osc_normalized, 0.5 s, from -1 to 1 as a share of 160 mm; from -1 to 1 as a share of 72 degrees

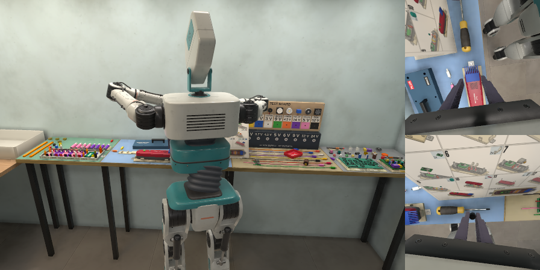R 320 -130 104, 0 -1 -100, -45 -89 0, 18. L 376 97 107, 0 0 -100, -96 27 0, 53. Base. Camera -1049 264 712, 91 -23 -35, -24 -97 2

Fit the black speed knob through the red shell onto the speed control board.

[0.000, 0.000, 0.000, 0.000, 0.000, 0.000, 1.00, -0.002, 0.003, 0.001, 0.000, 0.000, 0.000, 0.17, 0.000, 0.000, 0.044]
